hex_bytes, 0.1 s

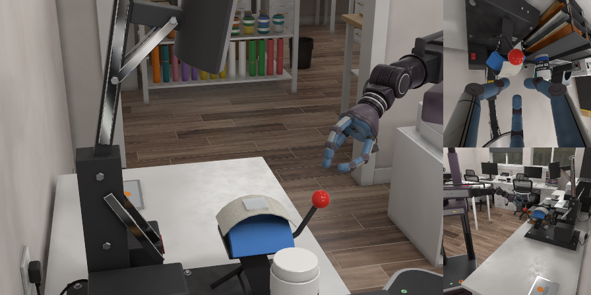R 230 535 1194, -59 52 -62, 38 -50 -78, 29, tips 0 -23 147, 19 11 146, -19 11 146. Camera 872, 0 39 92, 100 1 0

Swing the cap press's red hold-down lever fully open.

8567C3840800800800CB5800800800800800800800800800
